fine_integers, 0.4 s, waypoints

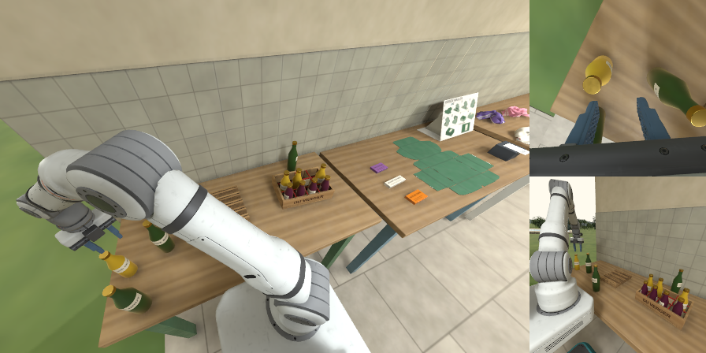R 425 485 217, 0 0 -100, 59 -81 0, 46. Base. Camera -1 119 769, 65 -27 -71, -39 -92 0
42490,48503,21675,29831,9705,14,4618,0,0,0

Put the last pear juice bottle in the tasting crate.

41898,52391,19796,29885,9725,56,4618,0,0,0
